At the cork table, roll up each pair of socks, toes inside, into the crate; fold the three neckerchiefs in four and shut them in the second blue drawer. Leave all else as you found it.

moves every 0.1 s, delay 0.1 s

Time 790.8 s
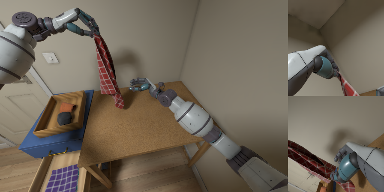C541 R478605399401512506506500600044t521526653i530590655m506590655e607631290 L438529408574558534447581476000t517452655i526440654m506438655e358567288 E488541

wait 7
R499500499
R493502496500501499500
R487503493500503498500
R479505490499505497500
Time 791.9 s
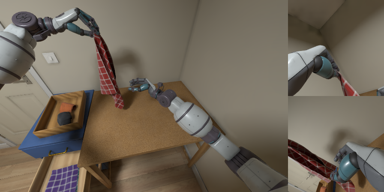C541 R476606398401513507507500600044t521526653i530590655m506590655e606632290 L438529408574558534447581476000t517452655i526440654m506438655e358567288 E488541

R475506488499507496500
R473507487499507496500
R475506488500507496500
R479504490500506497500
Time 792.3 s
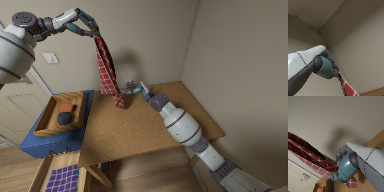C541 R467608394403518515516500599044t521526653i530590655m506590655e590644283 L438529408574558534447581476000t517452655i526440654m506438655e358567288 E488541

R486503493500505498500
R493502497
R497501499
hold
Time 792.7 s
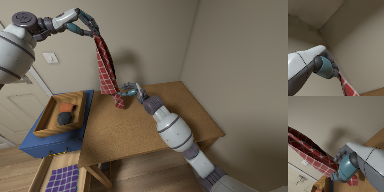C541 R462609392404520521521500598044t521526653i530590655m506590655e577650278 L438529408574558534447581476000t517452655i526440654m506438655e358567288 E488541

hold
hold
hold
R497500500
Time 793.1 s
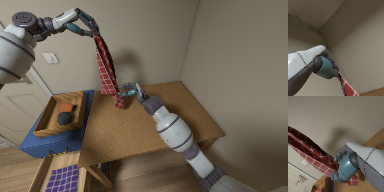C541 R461609392404520521521500598044t521526653i530590655m506590655e577651278 L438529408574558534447581476000t517452655i526440654m506438655e358567288 E488541

R494501500
R490502501
R488503501
R487502501
